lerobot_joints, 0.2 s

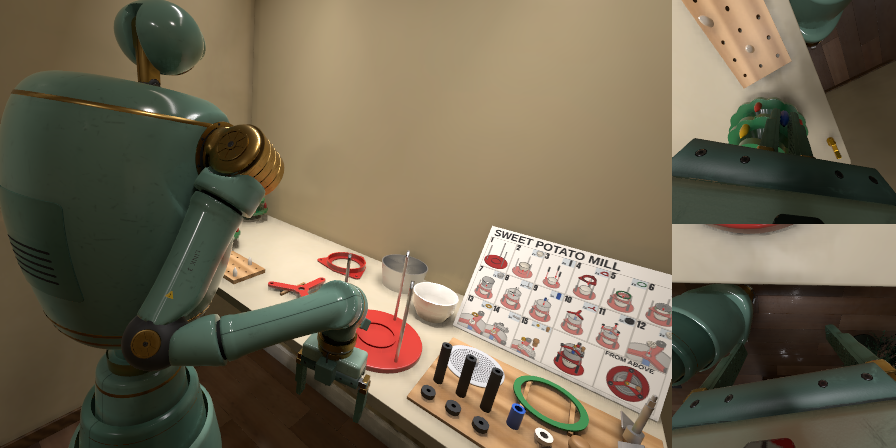R joints -30 -8 62 133 161 133 82, 60 -450 0, 0 0 -100, 0 -100 0, 110. L joints 56 44 -56 126 121 -139 -22, 378 188 140, 0 0 -100, -57 82 0, 12. Torso joints 336. Base. Camera -387 -610 508, 87 37 -32, 42 -90 11
{"right_j1.pos": -30.2, "right_j2.pos": -7.9, "right_j3.pos": 61.8, "right_j4.pos": 132.9, "right_j5.pos": 161.1, "right_j6.pos": 132.7, "right_j7.pos": 81.8, "right_grip.pos": 100, "left_j1.pos": 55.6, "left_j2.pos": 43.5, "left_j3.pos": -55.8, "left_j4.pos": 126.1, "left_j5.pos": 120.7, "left_j6.pos": -139.0, "left_j7.pos": -22.3, "left_grip.pos": 11, "t1.pos": 335.9, "forward.pos": 0.0, "left.pos": 0.0, "turn_left.pos": 0.0}

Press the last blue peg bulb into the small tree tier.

{"right_j1.pos": -30.2, "right_j2.pos": -7.9, "right_j3.pos": 61.8, "right_j4.pos": 132.9, "right_j5.pos": 161.0, "right_j6.pos": 132.7, "right_j7.pos": 81.9, "right_grip.pos": 100, "left_j1.pos": 56.0, "left_j2.pos": 46.1, "left_j3.pos": -53.1, "left_j4.pos": 126.9, "left_j5.pos": 124.6, "left_j6.pos": -140.5, "left_j7.pos": -31.7, "left_grip.pos": 0, "t1.pos": 335.9, "forward.pos": 0.0, "left.pos": -0.1, "turn_left.pos": 0.0}
